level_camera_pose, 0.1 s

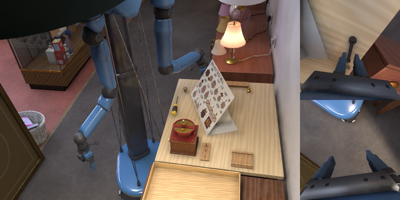R -525 1409 1221, 0 100 0, 71 0 -71, 94. L 284 1263 1813, 26 97 -1, 5 0 100, 24. Base. Camera 2111, -6 61 79, 99 10 0
R369852555500600500571500429094 L571816703526597499505500600024 B500500500

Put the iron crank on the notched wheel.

L571817703526597499505500600024
